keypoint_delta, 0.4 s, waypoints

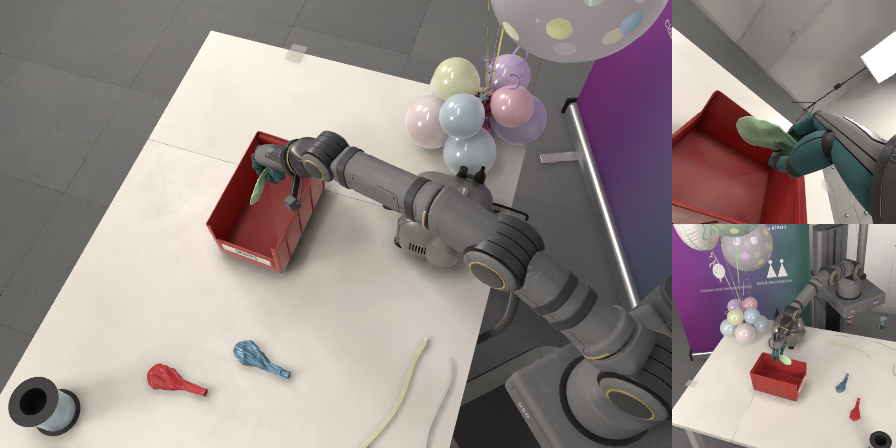R -158 1008 620, -12 99 10, -81 -16 57, 6, tips 13 30 104, 17 48 105, 3 50 105. Camera 1184, -3 89 46, 100 3 0

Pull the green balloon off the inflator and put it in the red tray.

R490588505492500503502501496t500511497i500495498m501495498
